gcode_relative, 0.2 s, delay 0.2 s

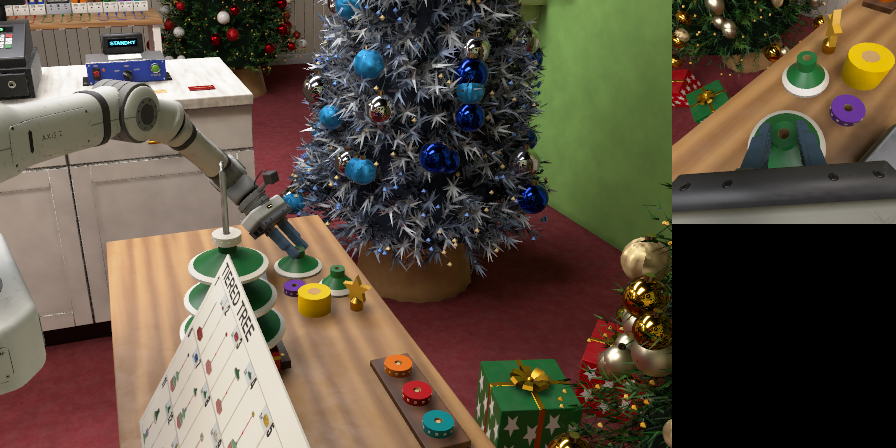R 731 253 766, 40 -65 -64, -85 -52 0, 29. Camera 83 -911 1429, 49 77 -41, 84 -54 0

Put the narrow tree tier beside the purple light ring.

G91 G1 X0.0 Y0.0 Z0.0 A0.0 B0.0 C0.0 S43.7
